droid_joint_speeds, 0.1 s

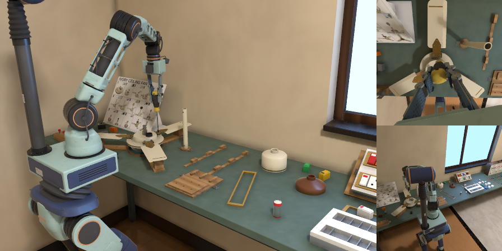R joints 20 31 51 89 -25 71 19, 528 140 256, 2 2 -100, 27 -96 -1, 31. Torso joints 322. Base. Camera -651 -1167 689, 69 65 -31, 67 -74 -3

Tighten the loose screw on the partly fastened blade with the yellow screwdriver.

[-0.09, -0.10, -0.17, 0.07, 0.10, -0.10, 1.99, 0.84, 0.002, 0.000, 0.000, 0.00]
